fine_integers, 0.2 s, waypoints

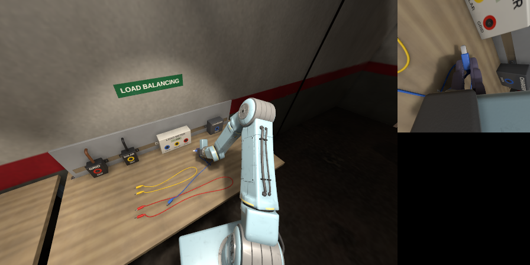R 612 39 83, 69 38 -61, 70 -13 71, 11. Base. Camera 23 166 745, 75 -17 -64, -22 -98 0
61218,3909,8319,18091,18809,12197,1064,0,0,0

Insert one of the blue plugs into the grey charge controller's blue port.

65400,-1143,8492,17685,15898,11919,0,-7,13,0
